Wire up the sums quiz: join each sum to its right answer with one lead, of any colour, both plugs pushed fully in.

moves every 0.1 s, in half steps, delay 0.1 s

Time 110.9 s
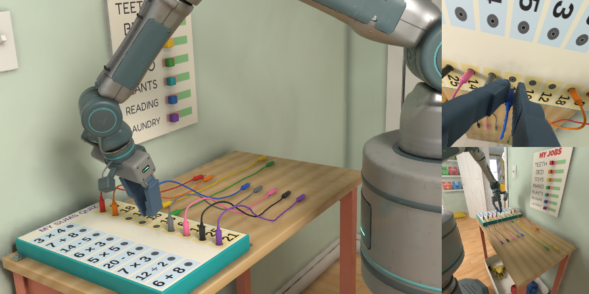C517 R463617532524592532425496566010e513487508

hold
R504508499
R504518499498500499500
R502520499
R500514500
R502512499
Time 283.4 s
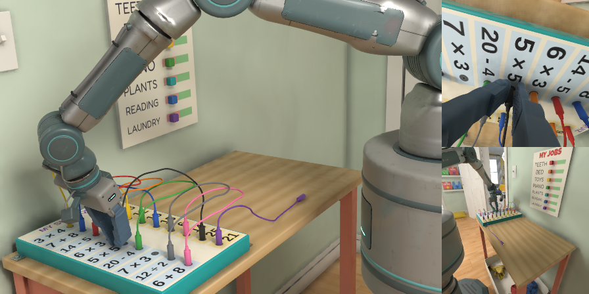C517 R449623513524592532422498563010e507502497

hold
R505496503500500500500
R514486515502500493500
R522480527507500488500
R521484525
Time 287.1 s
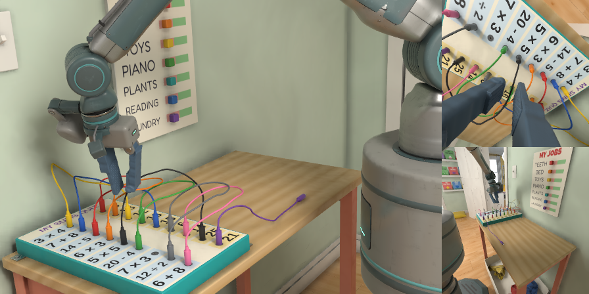C517 R452597518507596526404499527018e521475502

R537468523483464505500
R541478522484466502500
R542486524484468500500
R540490524484468500500
R539494522484470500500
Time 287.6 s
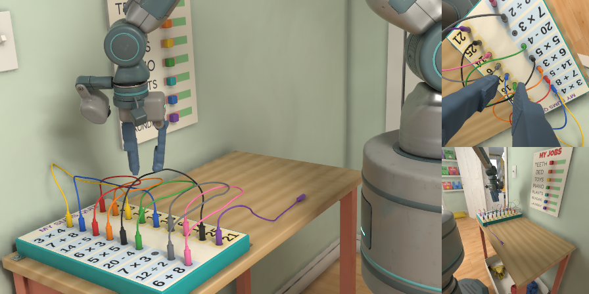C517 R462591523498599511400498497028e533462509

R539496521485470500500
R539498521485472498500
R541498520485472498500
R541498522484470496500
R543498521484468496500
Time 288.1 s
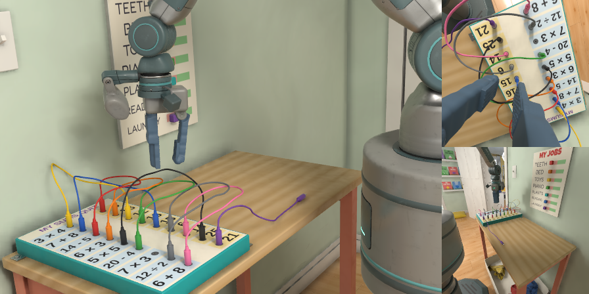C517 R471591529497600497404497472028e539458516

R544498523484466494500
R546498525486466494500
R549498526485464492500
R551498528485464490500
R551498528485464490500
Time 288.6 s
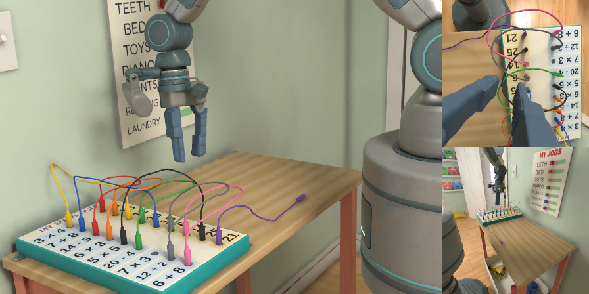C517 R483591535506598484417496445028e541457524

R551498528485462490500
R551496526486462487500
R551498528488464487500
R551498528488464487500
R553498527489464484500
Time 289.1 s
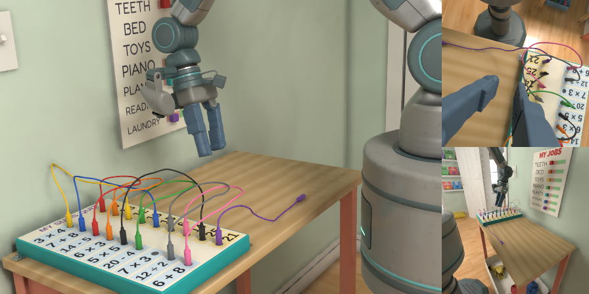C517 R496591543523594476438495421028e541460531

R551496528489464484500
R551498528491464484500
R551500528493462483500
R551500528493462483500
R551504528495464483500
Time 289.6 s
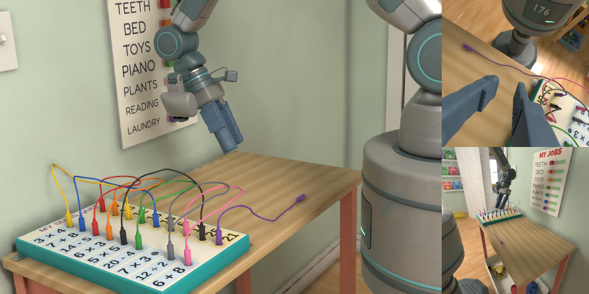C517 R508591550544588479467494406028e539463535

R551508528495464483500
R551510528497464482500
R551512528499464480500
R549516526499462482500
R546520525499462482500
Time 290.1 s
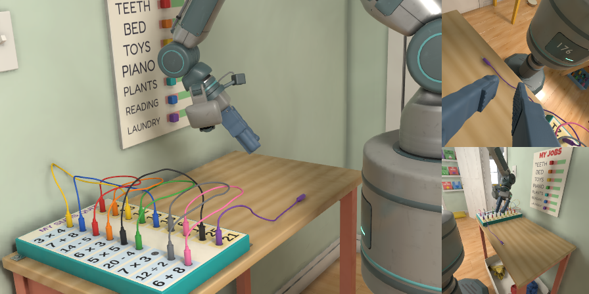C517 R521594558562578493497493400028e536467537

R546524525501462481500
R544526523503464481500
R542528524505464482500
R540530524506464484500
R539532522506462484500
